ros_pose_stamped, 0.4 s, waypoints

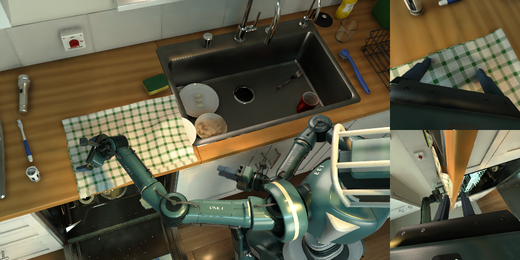R 296 278 936, 66 69 -31, -21 -23 -95, 27. L 510 740 928, 36 54 -76, 83 -56 0, 110. Camera -150 671 2241, 43 -24 -87, -33 -94 9
right_pose: {position: {x: 0.2962, y: 0.2781, z: 0.9360}, orientation: {x: -0.752, y: 0.301, z: -0.220, w: 0.544}}
right_gripper: {position: 0.0265}
left_pose: {position: {x: 0.5099, y: 0.7397, z: 0.9277}, orientation: {x: -0.828, y: -0.442, z: -0.302, w: 0.164}}
left_gripper: {position: 0.1100}

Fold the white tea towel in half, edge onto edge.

right_pose: {position: {x: 0.2963, y: 0.2788, z: 0.9357}, orientation: {x: -0.752, y: 0.301, z: -0.220, w: 0.544}}
left_pose: {position: {x: 0.5150, y: 0.7790, z: 0.9264}, orientation: {x: -0.820, y: -0.426, z: -0.336, w: 0.180}}
